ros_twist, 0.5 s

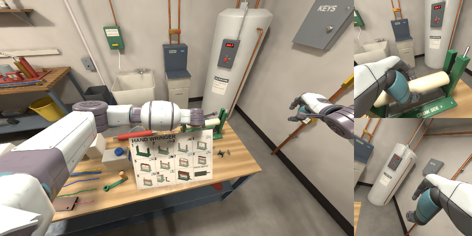R 655 -466 355, 45 -12 -88, 86 -23 47, 23, tips 22 28 153, 22 89 155, 9 54 92. L 729 -66 137, 18 -38 -91, -93 -37 -3, 38, tips 22 -31 153, 34 -89 154, 9 -90 155. Base. Camera 143 13 727, 71 12 -69, 16 -99 0

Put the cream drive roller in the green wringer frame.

right_twist: {linear: {x: 0.000, y: 0.000, z: 0.000}, angular: {x: 0.00, y: 0.00, z: 0.00}}
right_gripper: {position: 0.024}
right_thumb: {thumb_x: 0.000, thumb_y: 0.000, thumb_z: 0.000}
right_index: {index_x: 0.000, index_y: 0.000, index_z: 0.000}
right_middle: {middle_x: 0.000, middle_y: 0.000, middle_z: 0.000}
left_twist: {linear: {x: -0.002, y: -0.002, z: -0.004}, angular: {x: 0.00, y: 0.00, z: 0.00}}
left_gripper: {position: 0.041}
left_thumb: {thumb_x: -0.007, thumb_y: 0.072, thumb_z: 0.022}
left_index: {index_x: 0.005, index_y: -0.035, index_z: 0.009}
left_middle: {middle_x: 0.000, middle_y: -0.036, middle_z: 0.011}
cmd_vel: {linear: {x: 0.000, y: 0.000}, angular: {z: 0.000}}
